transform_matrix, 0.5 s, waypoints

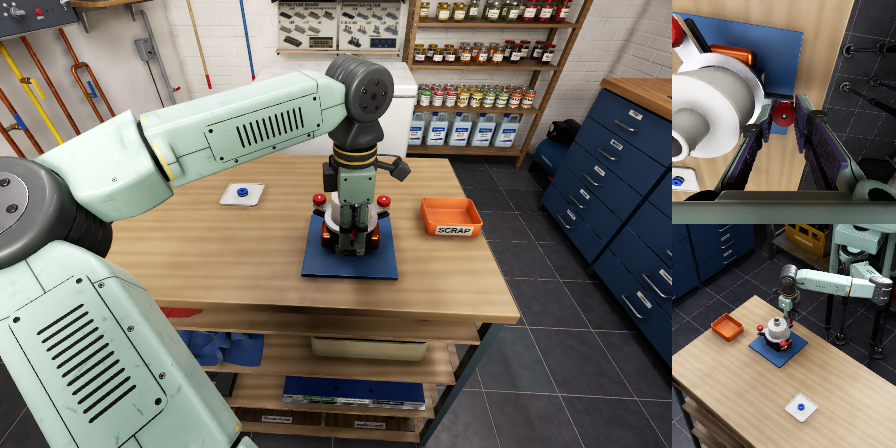R 628 -126 110, 0 0 -100, -99 13 0, 25. Base. Camera 239 -17 474, 75 -16 -65, -21 -98 0
matrix: -0.128 -0.992 0.003 0.628 -0.992 0.128 0.001 -0.126 -0.002 -0.003 -1.000 0.110; gripper: 0.025
base: 0.000 0.000 0.000

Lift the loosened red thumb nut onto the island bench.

matrix: 0.878 -0.480 0.001 0.628 -0.480 -0.878 -0.002 -0.127 0.002 0.001 -1.000 0.109; gripper: 0.017
